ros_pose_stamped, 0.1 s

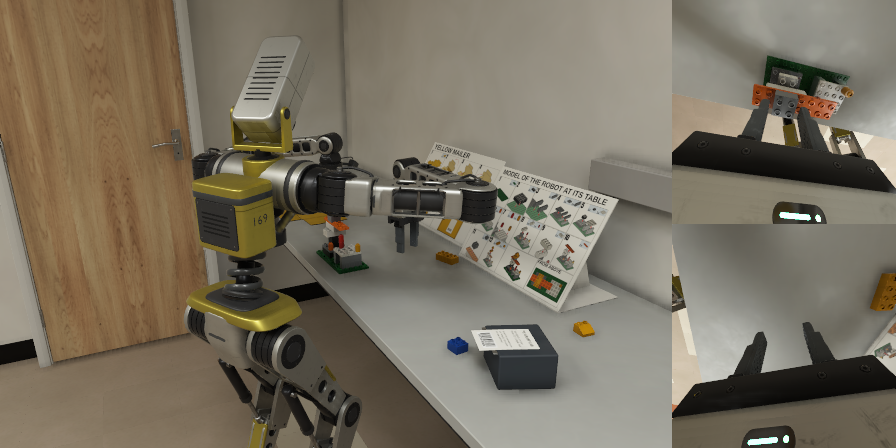R 327 -232 110, 0 0 -100, 100 -7 0, 51. L 375 62 148, 1 0 -100, -49 -87 0, 40. Base. Camera -881 -964 644, 74 60 -32, 62 -79 -4
right_pose: {position: {x: 0.3265, y: -0.2320, z: 0.1100}, orientation: {x: 0.731, y: 0.682, z: -0.002, w: 0.001}}
right_gripper: {position: 0.0513}
left_pose: {position: {x: 0.3748, y: 0.0619, z: 0.1477}, orientation: {x: -0.967, y: 0.254, z: -0.005, w: 0.001}}
left_gripper: {position: 0.0403}
base: {forward: 0.0000, left: 0.0000, turn_left: 0.000}

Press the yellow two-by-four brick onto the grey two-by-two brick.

right_pose: {position: {x: 0.3699, y: -0.2363, z: 0.1055}, orientation: {x: 0.744, y: 0.668, z: 0.000, w: 0.002}}
left_pose: {position: {x: 0.3644, y: 0.0885, z: 0.1599}, orientation: {x: -0.955, y: 0.296, z: -0.005, w: 0.001}}
base: {forward: 0.0002, left: -0.0001, turn_left: 0.000}
